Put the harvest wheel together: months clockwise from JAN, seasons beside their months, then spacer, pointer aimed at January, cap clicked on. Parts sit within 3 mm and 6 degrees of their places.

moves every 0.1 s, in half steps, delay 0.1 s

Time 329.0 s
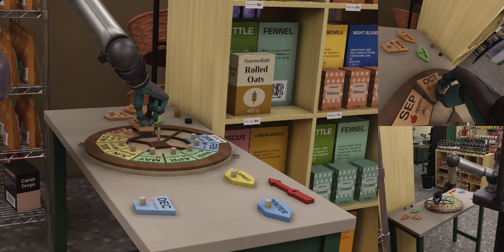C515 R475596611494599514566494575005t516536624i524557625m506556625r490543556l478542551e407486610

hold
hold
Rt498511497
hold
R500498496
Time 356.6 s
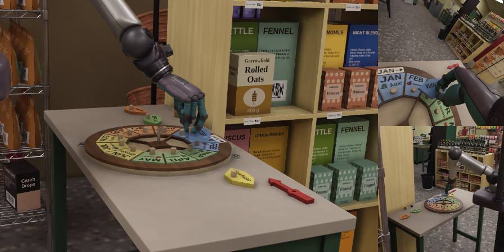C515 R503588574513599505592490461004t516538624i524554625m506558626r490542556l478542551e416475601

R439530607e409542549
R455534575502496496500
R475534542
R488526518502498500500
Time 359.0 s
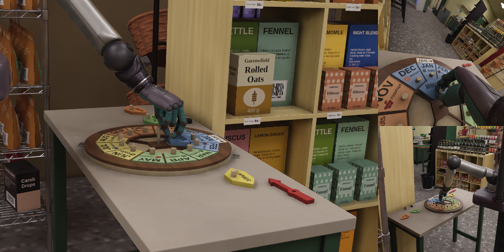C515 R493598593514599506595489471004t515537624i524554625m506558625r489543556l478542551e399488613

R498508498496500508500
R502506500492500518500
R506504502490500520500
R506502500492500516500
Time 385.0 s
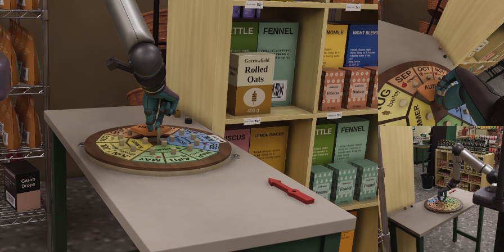C515 R481595597493599515536488592006t516531624i523552625m507551625r490543556l478542551e437472583

R500504498
R500502498
hold
hold
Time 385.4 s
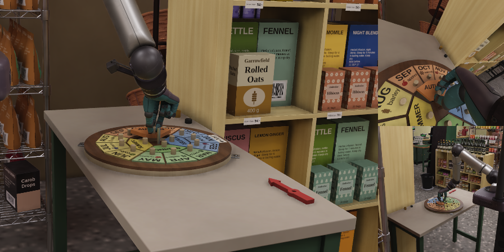C515 R481596597493599515536488593006t516531624i523552625m507551625r490543556l478542551e438473583

hold
R500500500502490496500
R500502502502480494500
R500506502502476494500
R502508502502478494500
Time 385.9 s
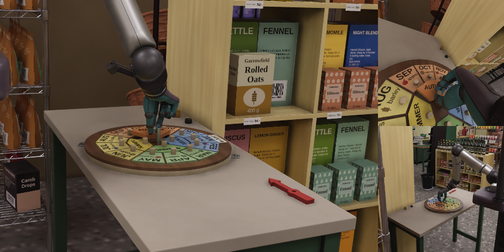C515 R481596597494599515532487594006t516531624i523552625m507551625r490543556l478542551e439474583

R500510500
R500512498504494498500
R500512496502498500500t498509497
R500508496
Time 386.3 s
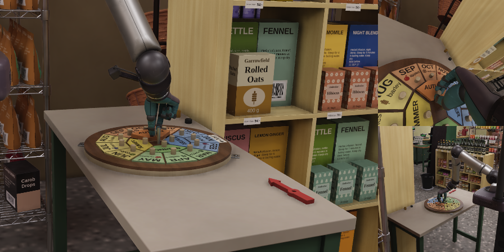C515 R481598598495599516523486596006t516531624i523552625m507551625r490543556l478542551e441477583

R500506498492500496500
R498506502482500492500
R496506504480500490500
R496504504484500492500
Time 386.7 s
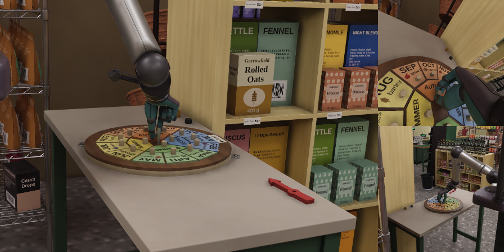C515 R481600597496599513522489597006t516531624i523551625m507551625r490543556l478542551e440477584

hold
hold
hold
hold
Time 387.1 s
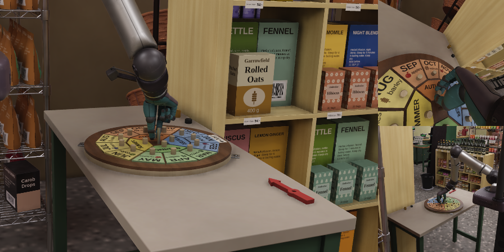C515 R481600598500600505522495597006t516531624i523551625m507551625r490543556l478542551e437476587

R500502498t499505499i500498499m499497498
Rt500499500i500499500m500499500
Rt500498500i500502500m500502500
R500500498t500496500i500504500m500504500
R498498498t499489500i500517501m500518500r500499502l500499501
R498494498t499481500i500521500m500525499r500496504l500499504
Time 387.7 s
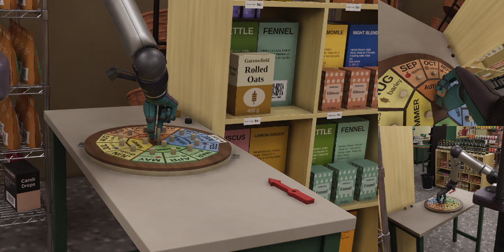C515 R481600598500600505522495597015t516527624i523557625m506557625r490543556l478541551e437476587

R498484498t499481500m500518500r500499505l500499503
R500470498t500492501i500508500m500507500r500499503l501499506
R500452498t500505500r500501504
R498438498t500509500
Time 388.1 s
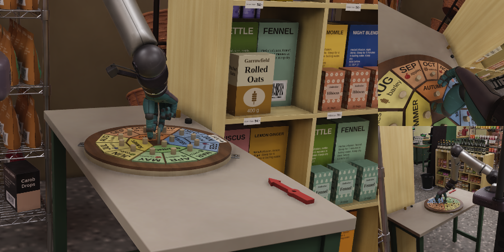C515 R481598598500600505522495597048t515511624i523574625m506575625r490541561l479540556e436474586

R498428498t500507500r500500503l500500502e462450488
R498420498e458448487
R500420498r500500502
R500424498r500500502
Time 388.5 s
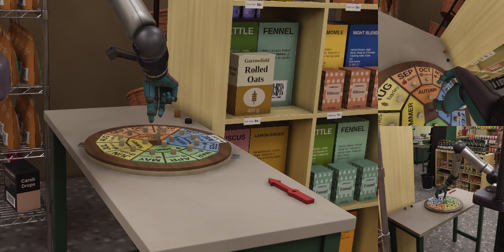C515 R481586598500600506522495597040t515519624i523574626m506574625r490541564l478540559e431467584

R500436498r500499501
R500448498r500499501
R500466498
R498480498
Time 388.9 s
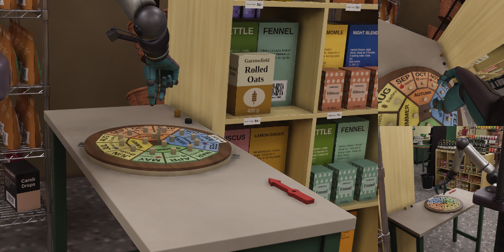C515 R481575598500600506522495597040t515519624i523574626m506574625r490540566l478540559e424458581

R498490498
hold
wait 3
R502502500500500498500
R504506506502500496500e506502496
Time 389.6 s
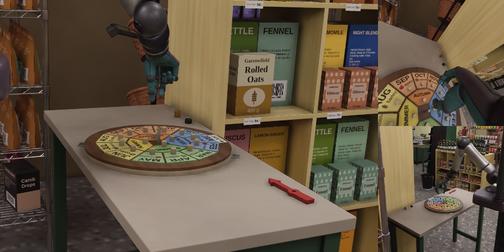C515 R481574598500600505522495597040t515519624i523574626m506574625r490540566l478540559e423458580

R508510512504502492500e514502490
R512516520506502488500e520500482
R516520526506504486500e526498476
R518524530506506484500e530500470
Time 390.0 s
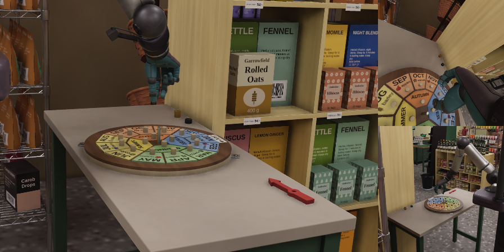C515 R483576600503600507522493597040t515519624i523574626m506574625r490540566l478540559e425458579

R518524534506508482500e534498464
R516524536504510482500e535498458
R512522536502512484500e537498452
R506520536500512486500e537498448
